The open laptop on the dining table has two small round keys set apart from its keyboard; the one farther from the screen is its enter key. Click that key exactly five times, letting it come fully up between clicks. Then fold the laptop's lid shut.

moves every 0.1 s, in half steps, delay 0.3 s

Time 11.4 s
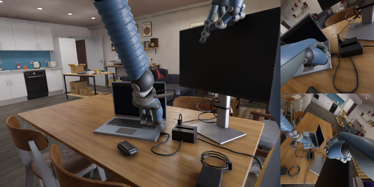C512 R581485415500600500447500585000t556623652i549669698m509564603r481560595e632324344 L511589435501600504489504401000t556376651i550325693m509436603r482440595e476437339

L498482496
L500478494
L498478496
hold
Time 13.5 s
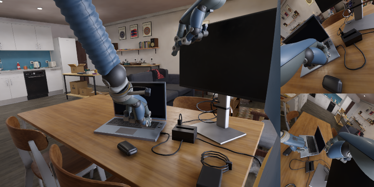C512 R553498437499600500452499588000t556623652i549669698m509564603r481560595e603335362 L491583429498600504467504406000t556376651i550324693m509436603r482440595e455433331

R414566603509506505500 L399498468499528502500e438546453
R418572601509508505500 L407504471502528501500e451550459
R423578597509508505500 L414510475502524501500e464552465
R427586590509508505500 L429512482502522501500e479556475
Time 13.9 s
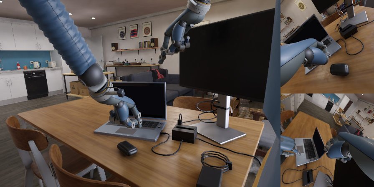C512 R539508453497600501455498589000t556623652i549669698m509564603r481560595e589347373 L476582424497600505453503412000t556376651i550324693m509436603r482440595e442435323

R435590581509506505500 L441516487502518501500
R447588566509506505500 L454522490499514502500
R460580550 L461526493499512502500
R473572532 L471530497
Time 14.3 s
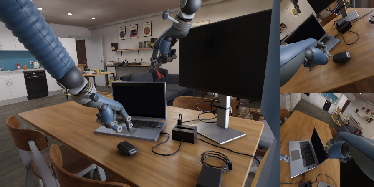C512 R526521468496600503458496591000t556623652i549669698m509564603r481560595e577363382 L463583421497600506441503419000t556376651i550324693m509436603r482440595e433441316

R482564521 L482532500502504501500
R489556509 L492532501502502501500
R495546506 L496526502
R500530500i501506496
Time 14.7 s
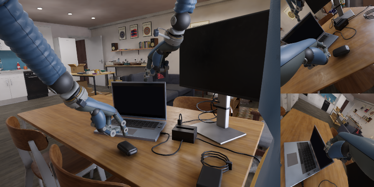C512 R519534476495600504460494592000t556623652i549669698m509564603r481560595e570378388 L457588420498600505436502423000t556376651i550324693m509436603r482440595e433447314

Ri501507496
Ri501505496 L501500498
Ri501503497
Ri500500499
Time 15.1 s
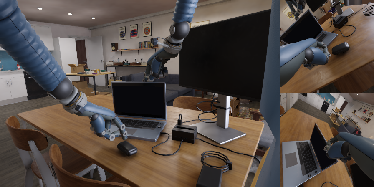C512 R518541477494600506461492592000t556623651i549673696m509564603r481560595e567385390 L456592421498600506435503424000t556376651i550324693m509436603r482440595e434453314

hold
R501496498
hold
R501494498
R501492496 L504496498
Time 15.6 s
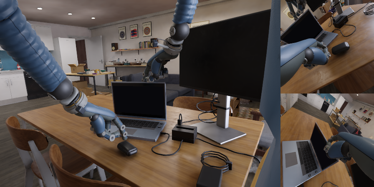C512 R518542477495600507461492592000t556623651i550675693m509564603r481560595e566386390 L456592421497600506435503424000t556376651i550324693m509436603r482440595e435453314

hold
R501494496
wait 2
R496496486
R490494471
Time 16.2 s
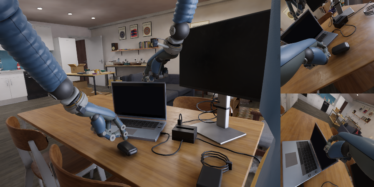C512 R518541477495600507461492592000t556623651i550675693m509564603r481560595e566386390 L456592421497600506435503424000t556376651i550324693m509436603r482440595e435453314

R483494452
R478496437
R470502417498494499500
R465510402498486496500i502499501
R461522388497476495500i504496502 Li499495498
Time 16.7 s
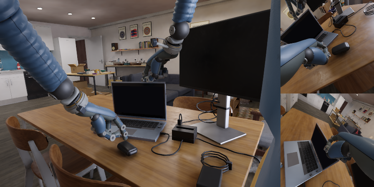C512 R517541473494600507461492592000t556623651i549677693m509564603r481560595e565385388 L456592421497600506435503424000t556376651i550324693m509436603r482440595e435453314

R461542378495466493500i505493503 Li499492497
R463564380492460491500 Li498490497
R466576388492456491500i506489505 Li498489496
R470592396489452488500 Li498487496
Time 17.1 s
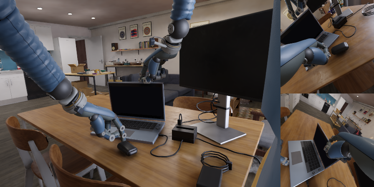C512 R513541461494600507458491591000t556623651i546685689m509564603r481560595e559382382 L456592420498600506434503425000t556376651i551336697m509436603r482440595e434454314

R475610406489452485500i507486506 Li499486496
R480626418487452484500i508485506 Li499485495
R484636432486456483500i508483507 Li500483494
R490636447486462483500i506481507 Li500483494
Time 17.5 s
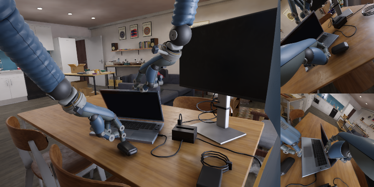C512 R508550447494600508443491582000t556623651i546687689m509564603r481560595e558385383 L455592420498600506434503425000t556376651i549336697m509436603r482440595e434455314

R494630458486468483500i504481507 Li501482493
R500612466489476485500i502483505 L506492502i501485493
R503594471490482487500i501485504 Li501486493
R505576475i501486504 Li501488494
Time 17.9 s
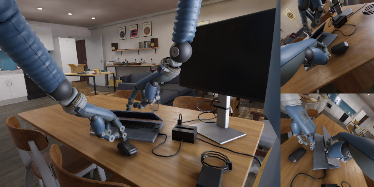C512 R505567439497600505428494569000t556623651i552678693m509564603r481560595e558398390 L455593420497600506435503424000t556376651i549325694m509436603r482440595e435455314

R507562477i501487504 L505490504
R507550480i501488504 Li500492496
R505542481i500489503 Li499493497
R506538484 Li499494498
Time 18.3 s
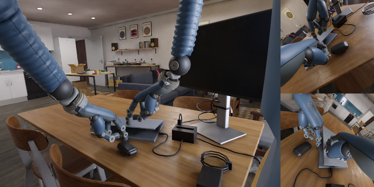C512 R504579437499600503423497564000t556623651i552674694m509564603r481560595e559410394 L456593420497600505434502425000t556376651i551320691m509436603r482440595e435454314

R506536484i500490503
R506534484493494489500 Li498496498
R507532485i501491503 Li498496498
R506530487 Li498497498
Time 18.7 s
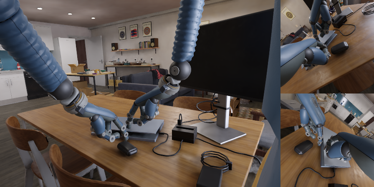C512 R504584436498600503423497564000t556623651i551673694m509564603r481560595e559414395 L456593420497600505434502425000t556376651i551320691m509436603r482440595e435454315

R506530487i501491503 Li498498499
R506528487i501491503 Li498499500
Li498499500
Ri501492503 Li498500500
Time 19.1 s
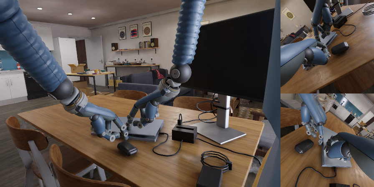C512 R504586436498600503423496564000t556623651i550674694m509564603r481560595e559417395 L456593421497600506434502425000t556376651i551320691m509436603r482440595e435454315

Li499500500
hold
hold
R505512488 Li500499500
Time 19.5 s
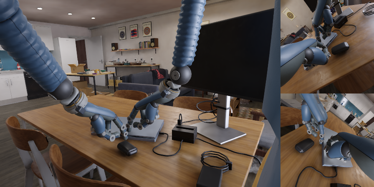C512 R504588436498600503423497563000t556623651i550675694m509564603r481560595e559418395 L456593421497600506435503424000t556376651i549322692m509436603r482440595e435454314

R505506488 L501490496i500499500
R505492488 L499478492i501500500
R506474487 L494458485
R510448485 L491436477
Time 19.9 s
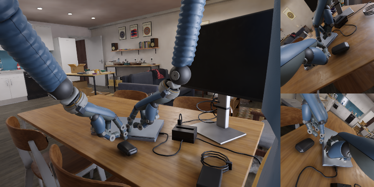C512 R504588435499600503423497563000t556623651i550675694m509564603r481560595e559418395 L456592421497600506435503424000t556376651i549323693m509436603r482440595e435454314

R514424483i501495501 L486416467
R519400484i500503499 L481400460i500501500
R522394480i499508497 L478394458
R525400479i499508497 L475400461
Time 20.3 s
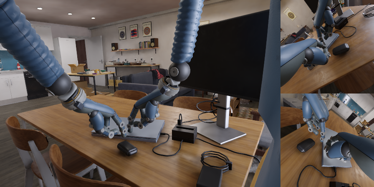C512 R505584434502600501422501562000t556623651i551667696m509564603r481560595e559415394 L455587419497600506436503424000t556376651i550323693m509436603r482440595e432449313

R525416479 L477416465
R520436483 L482438475
R516458487 L489458483
R509476492 L493476489
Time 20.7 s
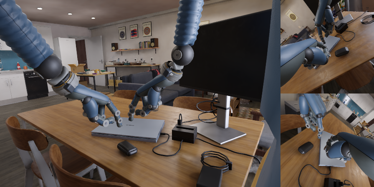C512 R508569431502600502422501562000t556623651i550675693m509564603r481560595e560400392 L451571413496600507436503424000t556376651i550325693m509436603r482440595e424433307

hold
hold
hold
hold
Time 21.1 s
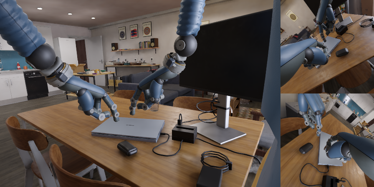C512 R511563429503600501422502562000t556623651i550675693m509564603r481560595e563392390 L449565411497600507436503424000t556376651i550325693m509436603r482440595e421426304

hold
hold
hold
hold
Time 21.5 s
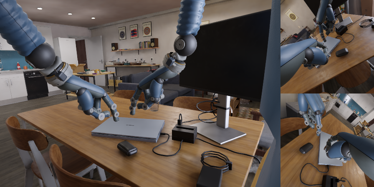C512 R511562429503600500421502562000t556623651i550675693m509564603r481560595e563391390 L449565411497600506435503424000t556376651i550325693m509436603r482440595e421425304

hold
hold
hold
hold
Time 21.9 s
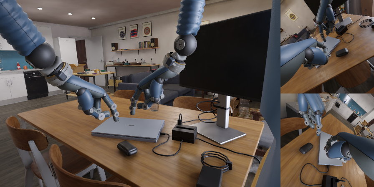C512 R511562429503600500421502562000t556623651i550675693m509564603r481560595e563391390 L449565411497600506435503424000t556376651i550325693m509436603r482440595e421425304

hold
hold
hold
hold
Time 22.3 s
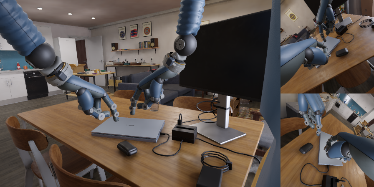C512 R511562429503600500421502562000t556623651i550675693m509564603r481560595e563391390 L449565411497600506435503424000t556376651i550325693m509436603r482440595e421425304

done
